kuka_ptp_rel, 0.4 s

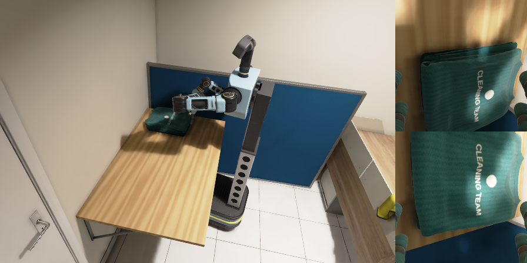R joints -4 15 -11 127 19 -89 10, 447 -166 222, 45 22 -86, 86 13 49, 112, tips 19 -66 131, 19 66 131, -19 66 131, -19 -66 131. L joints 82 21 -111 118 -137 80 117, 412 27 216, 48 2 -88, 87 15 47, 112, tips 19 66 131, 19 -66 131, -19 -66 131, -19 66 131. Torso joints 849. Base. Camera -119 1403 1259, 23 -75 -62, -93 -35 8

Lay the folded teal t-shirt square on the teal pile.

R: PTP_REL {A1 9.85, A2 -3.00, A3 -0.89, A4 -4.00, A5 4.31, A6 -9.93, A7 1.64}
L: PTP_REL {A1 3.51, A2 6.48, A3 2.98, A4 1.54, A5 8.41, A6 -2.81, A7 -7.83}
